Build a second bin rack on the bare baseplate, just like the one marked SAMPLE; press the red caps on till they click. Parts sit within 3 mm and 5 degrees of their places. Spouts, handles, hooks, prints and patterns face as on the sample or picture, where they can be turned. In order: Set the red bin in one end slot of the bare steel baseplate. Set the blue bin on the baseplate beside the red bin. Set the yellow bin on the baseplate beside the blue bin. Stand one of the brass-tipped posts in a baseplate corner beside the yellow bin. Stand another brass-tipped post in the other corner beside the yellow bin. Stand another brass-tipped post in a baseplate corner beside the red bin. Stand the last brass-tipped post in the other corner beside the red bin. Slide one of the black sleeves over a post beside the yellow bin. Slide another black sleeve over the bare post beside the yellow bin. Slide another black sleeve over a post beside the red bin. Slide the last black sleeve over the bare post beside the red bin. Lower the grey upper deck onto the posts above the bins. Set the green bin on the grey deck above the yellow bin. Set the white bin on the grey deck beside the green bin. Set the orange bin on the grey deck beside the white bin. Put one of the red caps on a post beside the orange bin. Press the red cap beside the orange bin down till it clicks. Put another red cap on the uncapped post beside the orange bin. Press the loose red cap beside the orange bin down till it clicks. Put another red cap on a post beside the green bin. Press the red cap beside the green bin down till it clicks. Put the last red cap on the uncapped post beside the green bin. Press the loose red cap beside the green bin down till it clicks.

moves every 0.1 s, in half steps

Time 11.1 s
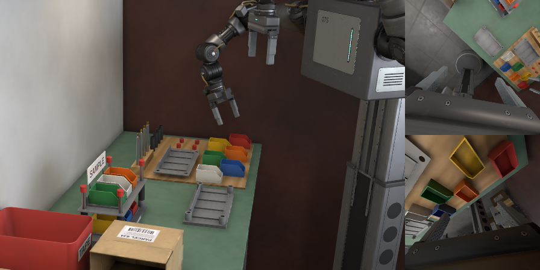C519 R536673788538590478561494579110e551567816 L546580644500600500466500594110e593479606

R477500477500494500500 L505500489 B500500492
R480500478500494500500 L507502485500496500500
R485498481 L506500484500496500500
R487498485501496502500 L506500488500496500500
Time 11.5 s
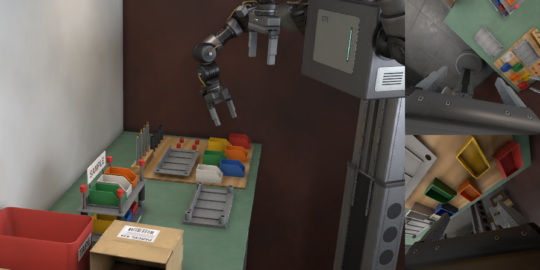C519 R533673785539590478559494580110e549569815 L546581642500600500465500594110e592478605

R494500492 L504500492
R497500495500498500500
hold
hold
